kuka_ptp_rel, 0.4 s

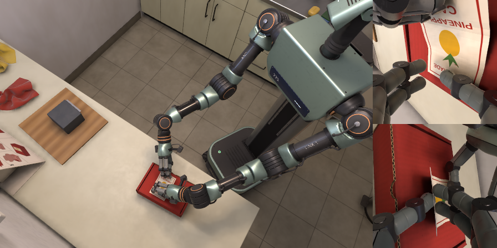R joints 32 -7 57 49 -70 -51, 645 6 110, 28 78 -55, 59 31 74, 0, tips 0 -8 145, 12 5 146, -12 6 146. L joints 36 -8 54 27 -58 -61, 713 50 96, 49 -50 -71, -37 63 -69, 15, tips 0 15 144, 12 -18 147, -12 -18 147. Torso joints 783. Base. Camera 793 262 1244, -27 -35 -90, -87 48 8

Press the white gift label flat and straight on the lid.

R: PTP_REL {A1 0.12, A2 0.06, A3 0.44, A4 -0.09, A5 -0.40, A6 0.45}
R: GRIP(9.7)
R: SET_thumb({thumb_x 0.0, thumb_y -9.7, thumb_z 0.6})
R: SET_index({index_x 0.0, index_y 9.5, index_z 0.6})
R: SET_middle({middle_x 0.0, middle_y 7.9, middle_z 0.5})
L: PTP_REL {A1 0.07, A2 0.00, A3 -0.12, A4 0.01, A5 0.04, A6 -0.01}
L: GRIP(36.2)
L: SET_thumb({thumb_x 0.0, thumb_y 2.7, thumb_z 0.1})
